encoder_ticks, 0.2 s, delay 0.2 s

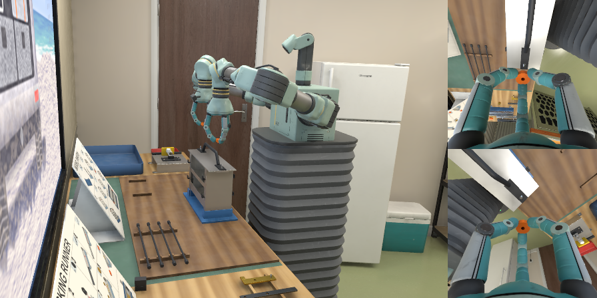R joints 98 36 -73 118 157 -135 -152, 402 -149 327, 0 -1 -100, 31 -95 1, 19, tips 0 -16 147, 16 9 146, -16 9 146. L joints 110 38 -90 118 147 -113 156, 407 146 320, 0 -1 -100, -79 -62 1, 19, tips 0 18 146, 15 -8 146, -15 -8 146. Torso joints 453. Base. Camera 745 1467 611, -25 -94 -23, -97 25 4
3165,2460,1222,3396,3835,511,321,19,0,-16,147,16,9,146,-16,9,146,3302,2477,1018,3389,3721,759,3824,19,0,18,146,15,-8,146,-15,-8,146,453,0,0,2048

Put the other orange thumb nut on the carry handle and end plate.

3165,2460,1222,3398,3835,512,322,4,1,-9,143,5,3,141,-5,4,141,3302,2476,1018,3389,3720,759,3825,4,0,9,142,6,-2,141,-6,-2,141,453,2,-6,2080
